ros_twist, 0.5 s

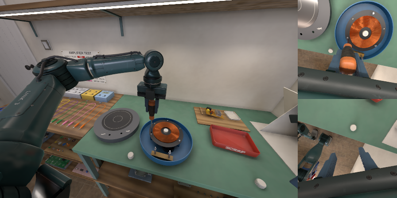R 367 -310 175, 0 -1 -100, 64 -77 0, 56. L 451 146 219, 0 0 -100, 13 -99 -1, 29. Base. Camera 114 32 486, 80 30 -51, 35 -94 0

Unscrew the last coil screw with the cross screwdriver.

right_twist: {linear: {x: 0.000, y: 0.000, z: 0.000}, angular: {x: 0.00, y: 0.00, z: 0.00}}
right_gripper: {position: 0.056}
left_twist: {linear: {x: 0.003, y: 0.005, z: 0.000}, angular: {x: -0.01, y: 0.01, z: -2.18}}
left_gripper: {position: 0.000}
cmd_vel: {linear: {x: 0.000, y: 0.000}, angular: {z: 0.000}}
